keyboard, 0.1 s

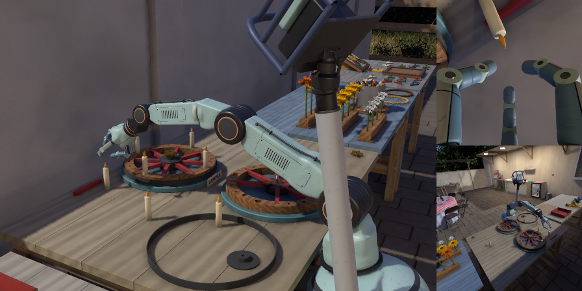R -397 605 1605, -66 65 37, -74 -65 -16, 40, tips 0 -28 147, 24 14 146, -24 14 146. Base. Camera 753, 0 34 94, 100 -1 0

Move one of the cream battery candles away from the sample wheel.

> f7 x1
